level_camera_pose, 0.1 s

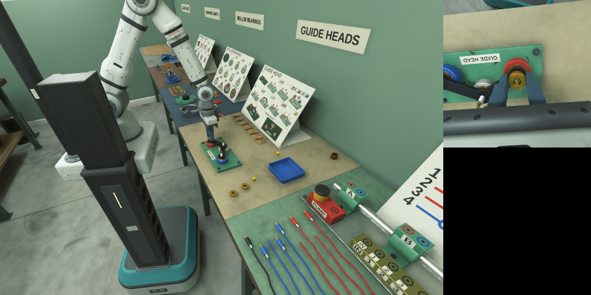R -88 569 863, 0 100 0, -38 0 92, 27. Base. Camera 637, -4 59 80, 100 6 0
R478642466500600500462500592027 B500500500

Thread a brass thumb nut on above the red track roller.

R478642466500600500466500594017
